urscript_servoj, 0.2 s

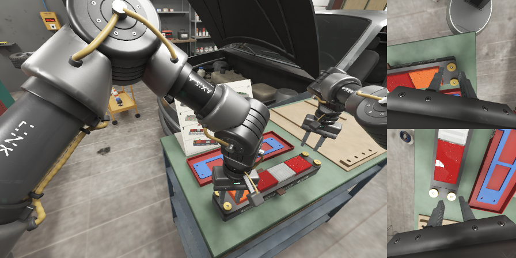R joints 104 15 -145 31 -72 51 141, 687 -399 111, -1 0 -100, 55 84 0, 35. L joints 125 -14 -121 102 -44 25 -143, 417 -62 107, 0 0 -100, -16 99 0, 36. Torso joints 764. Base. Camera 139 11 555, 80 10 -59, 12 -99 0
servoj([1.8111, 0.2587, -2.5344, 0.5487, -1.2555, 0.8819, 2.4684]) # right
rq_move(173) # right
servoj([2.1825, -0.2472, -2.1102, 1.7885, -0.7719, 0.4438, -2.4990]) # left
rq_move(172) # left
set_torso([0.764])
set_base([0.000, 0.000, 0.0000])

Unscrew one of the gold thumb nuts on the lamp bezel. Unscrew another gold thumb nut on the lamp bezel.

servoj([1.7938, 0.2510, -2.5503, 0.5179, -1.2446, 0.9027, 2.5000]) # right
servoj([2.1808, -0.2475, -2.1113, 1.7876, -0.7714, 0.4430, -2.4992]) # left
set_base([0.000, 0.000, 0.0002])
